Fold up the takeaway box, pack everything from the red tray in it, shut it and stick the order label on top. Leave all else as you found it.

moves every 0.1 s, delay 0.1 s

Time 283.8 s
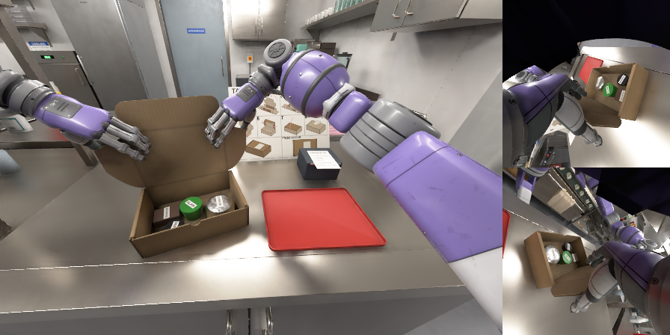C534 R484548356460590519441491420088t515496625i521599626m504598626r487598622e552528311 L426548335517590541403509522089t515505625i521401626m504401626r488401622e393538259 E486534

R501500493496510502500t500503500i500497500m500496500e523506498 L504500494498490496500t500497500i500503500m500504500
R502500493496510502500t500497499i500494499m500495500r500495500 L504500493498490496500t500504499r500499500e490505486
R501500493496510501500i500494499m500495500 L504500494498490496500m500505500e490502486
R501500493496510502500i500498499m500495500r500495500 L504500494498490496500i500504499m500505500r499499500
R501500495496508502500i500496500m500495500r500495500 L503501495498492496500i500508500m500505500
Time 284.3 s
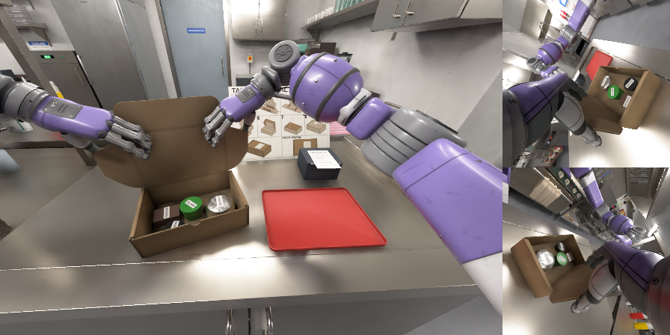C534 R484547352461590520429485431082t514495624i521592626m504592625r488594621e561531310 L428547332516590541401515504086t513506624i521404626m504407626r489402622e389540253 E486534

R502501496497507502500t502509502m500499500r500494500 L503501496499493497500i500504500m500505500
R501501497497507501500t502518502i500493501m500498500 L502501497499493497500i500504500m500505500
R501502497497507501500t502525502i500490501m500497500 L502501498499493497500m500505500
R500502497497507501500i500492500 L502502498499493498500i500503500m500505500
R500502497498507501500t502516498i500492499m500494499r499493500 L501502498499493498500i500504500m500505500
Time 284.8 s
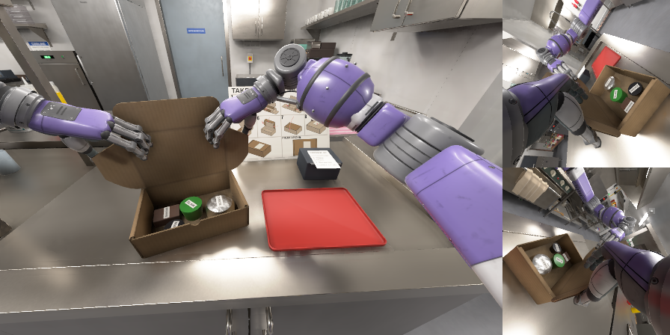C534 R485548350462590520422480441058t514512626i521582626m504587625r489591621e567533309 L430548330515590540402520492078t512507624i521412626m504415626r489402622e386541249 E486534

R500502497498506501500t502513497i500492498m500492499r499490500 L502502498499494498500m500504500
R499502497498506501500t502513496i500490498m500490499r499488500 L502502498500494497500i500505500m500505500
R499502498498505501500t503516496i500488498m500487499r499485500 L502503498500495498500i500504500
R499501498499504500500i500491499m500490499r499485500 L501503498499496499500i500504500m500506500
R499501498499504500500t502510498i500496500 L502503499499496499500i500505500
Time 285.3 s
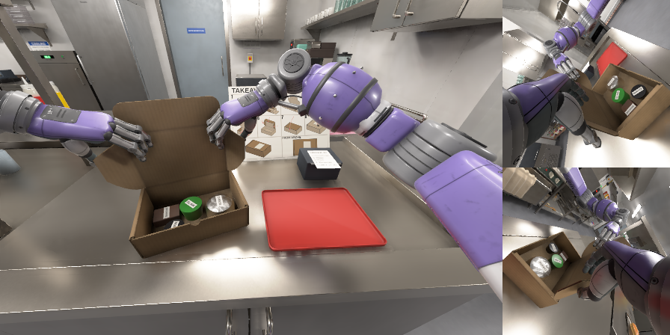C534 R485549349463590521417477449030t514525623i521567624m504573624r488578622e571535307 L430548329514590540404522483072t513507624i521419626m504422626r488402621e385542245 E486534

R499501498499504500500t502508498i500496500m500495500r499489500 L502503500499496499500i500505500m500505500
R499502498499504501500t502505500i500498501r499490500 L502503500500496499500i500505500
R499502499499504500500t502506499i500498500 L502503499500497499500i500506500m500505500
R499502499499504500500t503508498i500498499m500498500 L502503499500497499500i500506500
R499502499498503500500t503508498 L502503500499497499500t502495501i500502499m500501499r500501500
